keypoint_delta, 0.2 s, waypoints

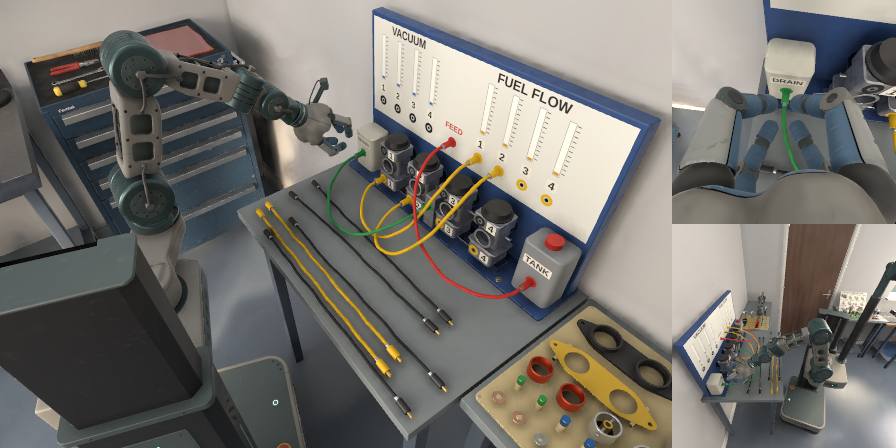R -33 655 1012, 57 69 44, 9 48 -87, 28, tips 0 -23 157, 24 0 158, 0 24 158, -24 0 158. Base. Camera 800, -5 70 72, 100 7 0

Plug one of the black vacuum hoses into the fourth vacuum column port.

R494456477460524507478517497t500500500i500500500m500500500r500500500 B500500500
